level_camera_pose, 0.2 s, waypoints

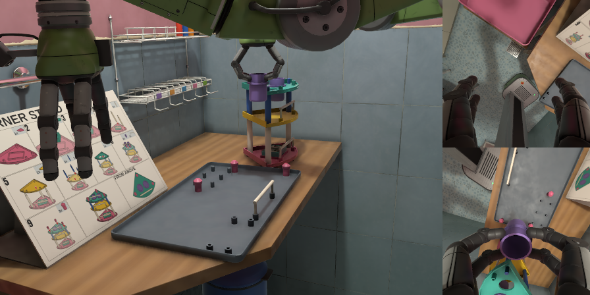R 91 133 1104, 0 100 -1, -100 0 9, 30, tips 19 -23 130, 18 23 131, -18 23 131, -18 -24 131. L -182 140 516, 0 100 0, -10 0 99, 126, tips 18 74 147, 18 -74 147, -18 -74 147, -18 74 147. Base. Camera 409, -1 27 96, 100 4 0
R523533526500600499400500509030t500500500i500500500m500500500r500500500 L454535379500600500490500599126t500500500i500500500m500500500r500500500 B500500500

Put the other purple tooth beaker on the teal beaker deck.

R525528534500600500403500526015t500507496i500489495m500489495r500510496
